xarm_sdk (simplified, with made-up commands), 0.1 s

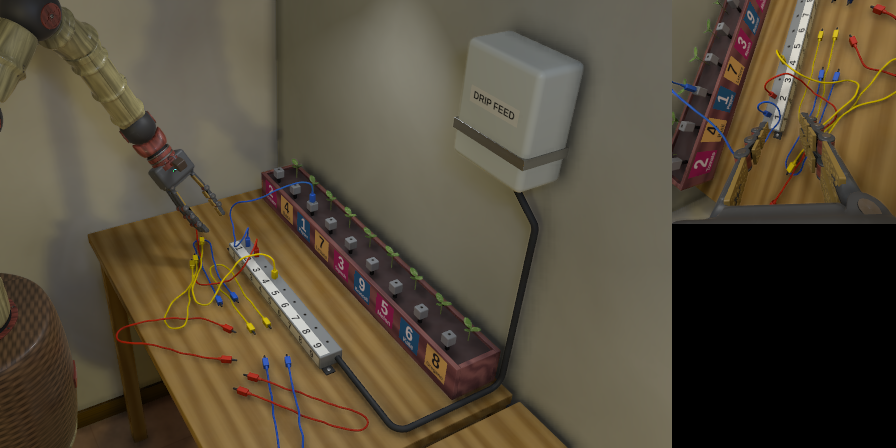R 549 313 137, 50 -27 -82, -81 -48 -33, 51. Base. Camera 344 -1210 1141, 28 78 -56, 95 -31 3
arm.set_servo_cartesian([549.5, 312.8, 137.4, -157.9, -27.3, -69.7])
arm.set_gripper_position(325)
base.move(0.0, 0.0, 0.0)

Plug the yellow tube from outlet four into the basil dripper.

arm.set_servo_cartesian([549.7, 333.1, 136.4, -164.5, -13.1, -78.1])
base.move(0.2, -0.1, 0.0)
